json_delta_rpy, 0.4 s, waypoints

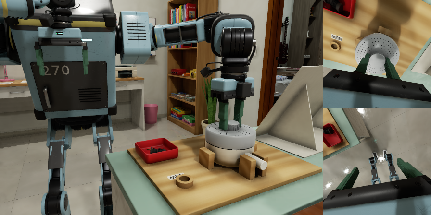R 299 1 253, 0 0 -100, 0 -100 0, 110. L 527 431 119, 0 0 -100, -28 96 0, 43. Base. Camera 1043 99 297, -94 26 -22, 27 96 0

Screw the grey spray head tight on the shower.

{"right": {"position": {"x": 0.3, "y": 0.1, "z": 0.2}}, "left": {"position": {"x": 0.2, "y": 0.1, "z": -0.1}, "rotation": {"roll": -0.1, "pitch": 0.1, "yaw": -27.5}, "grip": 0.52}, "base": {"forward": 0.1, "left": 0.0, "turn_left": 0.0}}
